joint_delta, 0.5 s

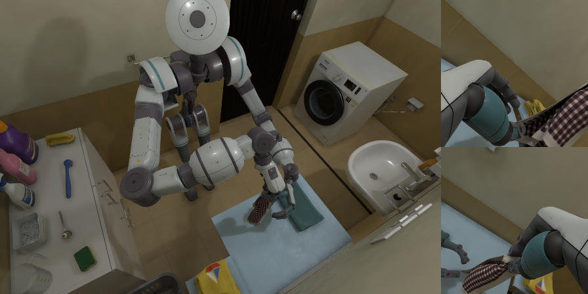R joints 97 34 -71 114 53 -101 76, 674 -36 1208, -1 -2 -100, 99 -10 0, 0, tips 19 52 153, 31 63 155, 6 63 154. L joints 31 27 -23 91 102 -37 11, 711 47 954, -5 -99 -16, -100 5 -5, 28, tips 22 -34 153, 29 -82 155, 6 -82 155. Torso joints 535. Base. Camera 851 -450 2055, -45 36 -82, 55 83 6

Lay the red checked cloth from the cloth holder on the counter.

Rt505529488i497479491m501491496 L506484481500475518514501t500500500i500500500m500500500 B500500500
